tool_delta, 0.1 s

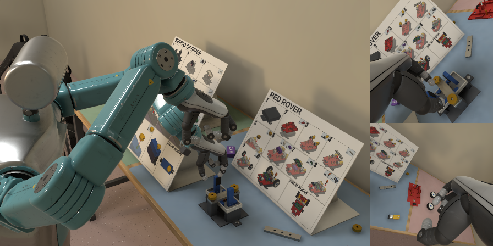R 39 506 832, 0 100 0, 99 0 14, 19, tips 17 23 106, 17 71 107, 6 43 74. L 65 780 1115, 0 100 0, -94 0 -33, 18, tips 15 -24 124, 15 -71 126, 6 -43 74. Base. Camera 928, -1 48 88, 100 2 0

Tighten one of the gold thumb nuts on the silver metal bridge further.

R500500500 L497508474500500500499t501500500i500500500m500500500
